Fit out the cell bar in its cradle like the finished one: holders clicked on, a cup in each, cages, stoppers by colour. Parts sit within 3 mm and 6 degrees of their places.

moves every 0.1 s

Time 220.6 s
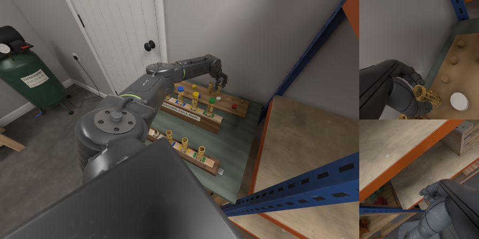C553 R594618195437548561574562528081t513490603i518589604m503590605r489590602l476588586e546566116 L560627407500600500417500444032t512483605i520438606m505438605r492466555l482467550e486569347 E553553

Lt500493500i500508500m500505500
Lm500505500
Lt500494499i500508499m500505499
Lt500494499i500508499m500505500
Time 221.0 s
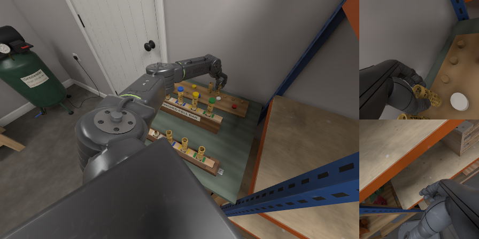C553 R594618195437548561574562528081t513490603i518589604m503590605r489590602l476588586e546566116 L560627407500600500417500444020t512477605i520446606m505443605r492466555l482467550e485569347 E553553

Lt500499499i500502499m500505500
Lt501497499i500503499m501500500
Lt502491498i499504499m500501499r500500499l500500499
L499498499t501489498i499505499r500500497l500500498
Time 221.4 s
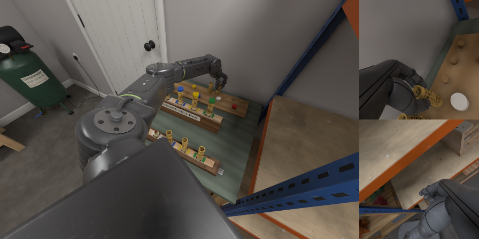C553 R594618195437548561574562528081t513490603i518589604m503590605r489590602l476588586e546566116 L560627407500600500417500444018t512477605i520447606m505444605r492466555l482467550e485569347 E553553

L499489499t501492498i499504499
L498477499500501500500i499505498l500500498
L493461495500505500500m500503498r500500498l500500498
L487449489500509500500m500503499r500500498
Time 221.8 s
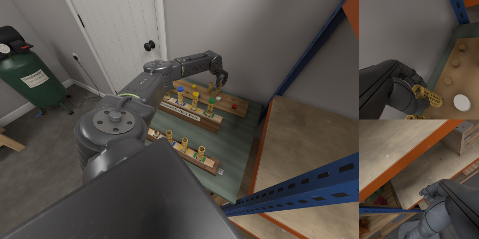C553 R594618195437548561574562528081t513490603i518589604m503590605r489590602l476588586e546566116 L560621407500600500416500445018t512476604i520447606m505444605r492466552l482467547e483566348 E553553

L478443481500512500500m500503499r500500498l500500498
L471443475500513500500t502491498i499506499r500500498l500499498e454476505
L466446471499514500500m500503499e452475502
L463449468499515500500r500499498
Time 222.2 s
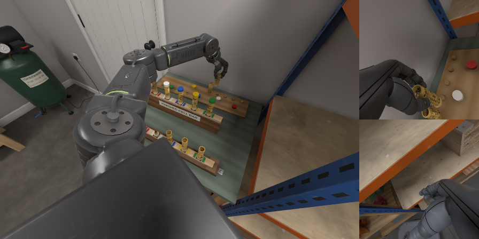C553 R594618195437548561574562528081t513490603i518589604m503590605r489590602l476588586e546566116 L552602400500600501410501457017t512476604i520447606m505445605r492466550l482466545e468558350 E553553

L460453465499515500500i499506498l500499499
L458456463499515500500
L457459462499514500500
L456461461499514500500t501491498r499499499l500500499
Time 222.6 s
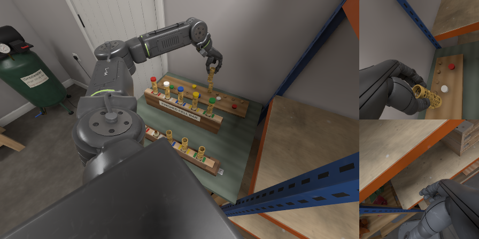C553 R594618195437548561574562528081t513490603i518589604m503590605r489590602l476588586e546566116 L538587388501600501404501473017t512476604i520447606m505445605r492465549l482465544e451552347 E553553

L454465459499514500500
L452468458499515501500
L451473457499515501500
L450478456499515501500
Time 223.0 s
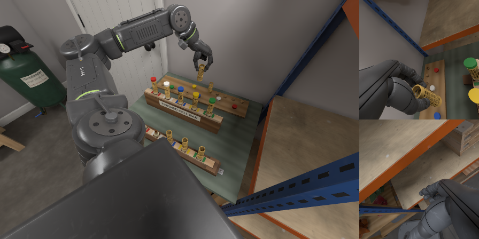C553 R594618195437548561574562528081t513490603i518589604m503590605r489590602l476588586e547566116 L523576374500600502401500490017t512476604i520447606m505445605r491464548l482465543e435545340 E553553

L449488455498514500500
L448498454498514500500e453486459
L449510455498514500500e455489455
L450518456499515500500
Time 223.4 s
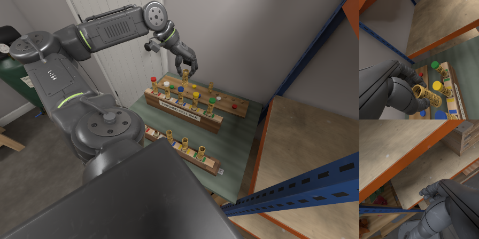C553 R594618195437548561574562528081t513490603i518589604m503590605r489590602l476588586e547566116 L506574359501600501400501506017t512476604i520447606m505445605r491464548l482465543e419540327 E553553

L452526458499515501500
L454531459499515501500
L456536461499514500500
L457540462499514500500
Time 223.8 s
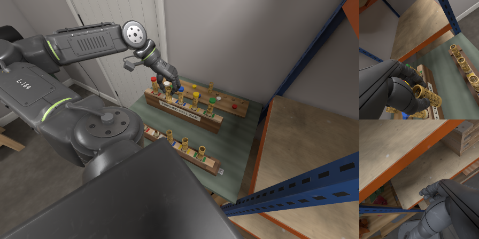C553 R594618195437548561574561528081t513490603i518589604m503590605r489590602l476588586e547566116 L490583345500600501403500523017t512476604i520447606m505445605r491464548l482465543e408538311 E553553

L460545465499514500500
L464547468499514501500
L473547475499513501500
L481543483499511501500
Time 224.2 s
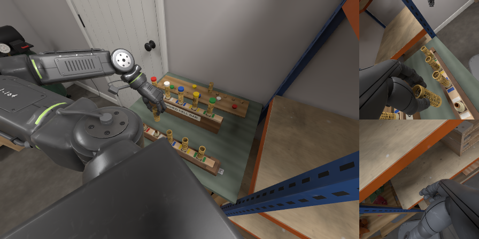C553 R594618195437548561574561528081t513490603i518589604m503590605r489590602l476588586e547566116 L477599334501600501408500538017t512476604i520447606m505445605r491464548l482465543e403538300 E553553

L490534491
L496525497
L499514499
hold
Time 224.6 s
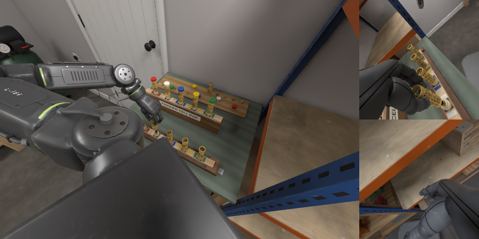C553 R594618195437548561574561528081t513490603i518589604m503590605r489590602l476588586e547566116 L475609332500600500410500543017t512476604i520447606m505445605r491464548l482465543e403539300 E553553

hold
hold
L500507500
L500513499
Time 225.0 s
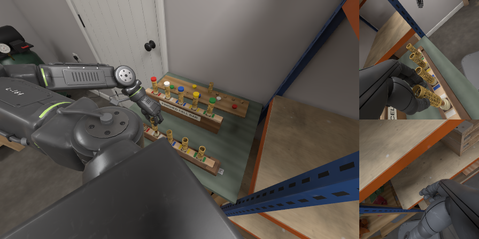C553 R594618195437548561574561528081t513490603i518589604m503590605r489590602l476588586e547566116 L475611332500600500410500543017t512476604i520447606m505445605r491464548l482465543e403539301 E553553

L500517499e501508504
L500516499e501507504
L501512500
L501509501
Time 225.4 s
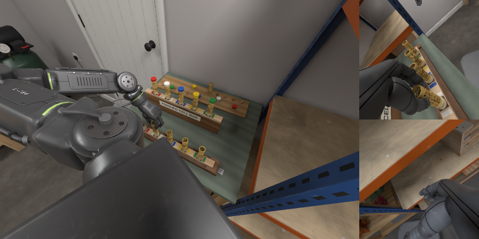C553 R594618195437548561574561528081t513490603i518589604m503590605r489590602l476588586e547566116 L475616332500600500410500543017t512476604i520447606m505445605r491464548l482465543e403541302 E553553

L501507500
L500506500
L500504500
hold
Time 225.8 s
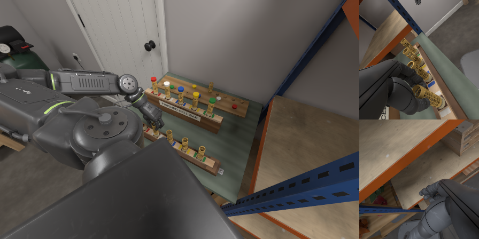C553 R594618195437548561574561528081t513490603i518589604m503590605r489590602l476588586e547566116 L475618332500600500410500543017t512476604i520447606m505445605r491464548l482465543e404542303 E553553

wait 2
L500501500
L500503500t502493499i499504499
Lt501498500i500502500m500501500
Lt500501500i500499500m500499500
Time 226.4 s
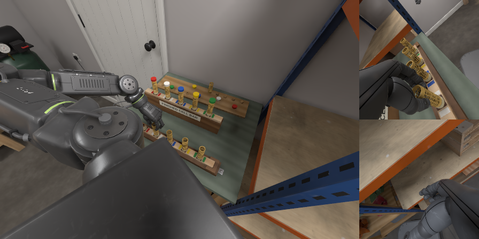C553 R594618195437548561574561528081t513490603i518589604m503590605r489590602l476588586e547566116 L475619332500600500410500543018t512477605i520447606m505445605r491464548l482465543e404542304 E553553

Lt500501500i500499500m500498500
Lt500502500i500498500m500498500
Lt500502500i500497500m500497500
Lt500504500i500494500m500496500r500500501l500500501
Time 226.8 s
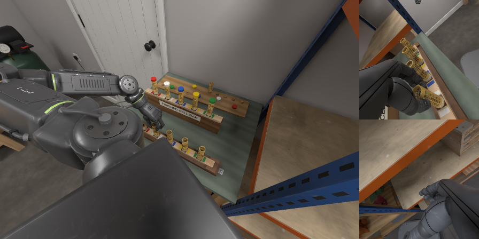C553 R594618195437548561574561528081t513490603i518589604m503590605r489590602l476588586e547566116 L475619332500600500410500543022t512479605i520445606m505442605r491464548l482465543e404542304 E553553

Lm500497500r500502503l500501503
Li500496499m500499500r501503503l500501502
Lr500501505l501501504
Lr500500504
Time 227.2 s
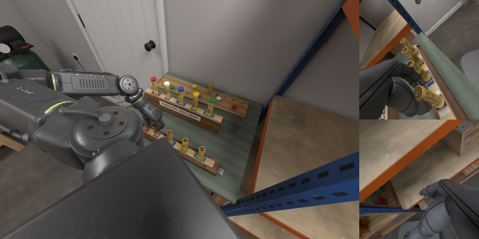C553 R594618195437548561574561528081t513490603i518589604m503590605r489590602l476588586e547566116 L475619332500600500410500543029t512482605i520440605m505440605r492467551l481466546e404542304 E553553

Ll500500503
L500498500r500500502
L500490500i500501500r500500502l500500501
L501479500t501502499i500499500m500498500
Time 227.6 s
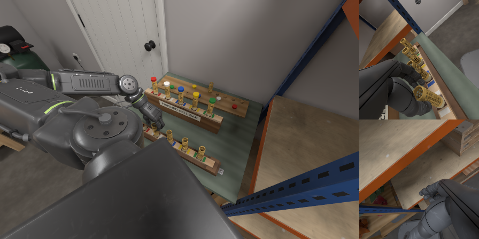C553 R594618195437548561574561528081t513490603i518589604m503590605r489590602l476588586e547566116 L475618332500600500410500543029t512482605i520439605m505440605r491466555l481466549e404542303 E553553

L504463504500496500500
L510452510500492500500t500501500l500500501
L519449520500488500500
L528453530500485500500
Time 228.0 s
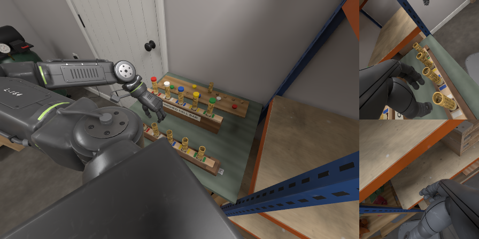C553 R594618195437548561574561528081t513490603i518589604m503590605r489590602l476588586e547566116 L478604335500600500407500537032t513483604i520438605m505438605r491466556l482466550e403539301 E553553

L535461539500484499500l501501500
L541468544500484499500
L544475547500484499500l501501500
L545481548500484499500
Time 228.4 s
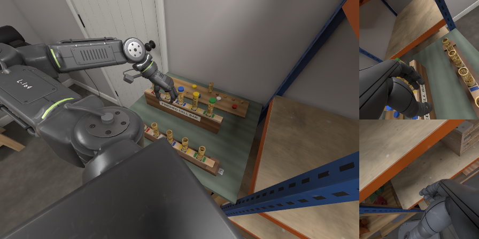C553 R594618195437548561574561528081t513490603i518589604m503590605r489590602l476588586e547566116 L490592348500600500402500519032t512483605i520438605m505438605r491466556l482467550e409538313 E553553

L546487549500484499500
L547491549501484499500
L547496550501483500500
L547501550501483500500
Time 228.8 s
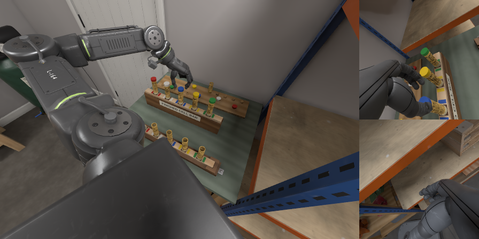C553 R594618195437548561574561528081t513490603i518589604m503590605r489590602l476588586e547566116 L505588365500600499400500501032t512483605i520438605m505438605r491466556l482467550e420541328 E553553

L547507550501483500500
L546511549501484499500
L546516548501484499500
L545519547501484499500
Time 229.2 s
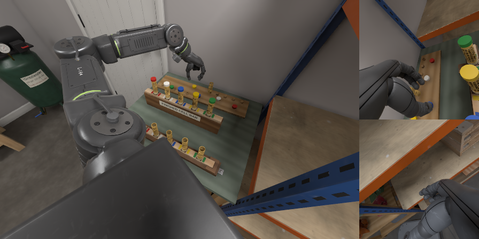C553 R594618195437548561574561528081t513490603i518589604m503590605r489590602l476588586e547566116 L521591382500600499402500482032t512483605i520438605m505438605r491466556l482468550e435547340 E553553

L544522547502483500500
L543524546502483500500e554516521
L542527545502484500500e556515517
L542529544501484500500e558514512
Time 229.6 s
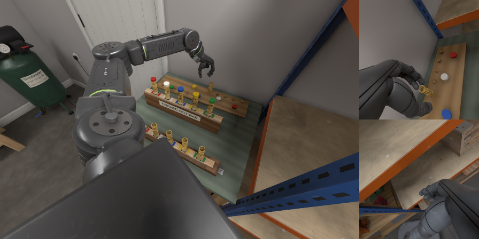C553 R594618195437548561574562528081t513490603i518589604m503590605r489590602l476588586e547566116 L536599398500600499407500464032t512483605i520438605m505438605r491466556l482468550e454553348 E553553

L538533540501484500500
L534535536502485500500
L525532526502488500500
L516527517502491500500
